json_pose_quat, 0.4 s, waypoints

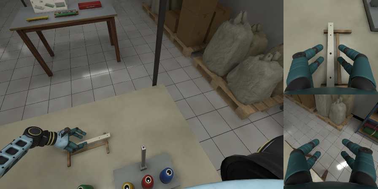R 181 -611 394, 46 -59 -66, -79 -62 0, 55, tips 19 -36 131, 19 36 131, -19 36 131, -19 -36 131. L 486 173 64, -2 -68 -73, -100 2 0, 37, tips 19 26 131, 19 -26 131, -19 -26 131, -19 26 131. Base. Camera 123 -27 783, 59 -22 -78, -35 -94 0
{"right": {"position": [0.181, -0.611, 0.394], "rotation": [0.182, 0.818, -0.399, 0.371], "gripper": 0.055, "thumb": [0.019, -0.036, 0.131], "index": [0.019, 0.036, 0.131], "middle": [-0.019, 0.036, 0.131], "ring": [-0.019, -0.036, 0.131]}, "left": {"position": [0.486, 0.173, 0.064], "rotation": [0.263, 0.650, -0.665, 0.257], "gripper": 0.037, "thumb": [0.019, 0.026, 0.131], "index": [0.019, -0.026, 0.131], "middle": [-0.019, -0.026, 0.131], "ring": [-0.019, 0.026, 0.131]}, "base": [0.000, 0.000, 0.000]}

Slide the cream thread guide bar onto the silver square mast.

{"right": {"position": [0.182, -0.612, 0.394], "gripper": 0.056}, "left": {"position": [0.487, 0.152, 0.039], "rotation": [0.260, 0.655, -0.663, 0.253], "thumb": [0.019, 0.027, 0.131], "index": [0.019, -0.027, 0.131], "middle": [-0.019, -0.027, 0.131], "ring": [-0.019, 0.027, 0.131]}}
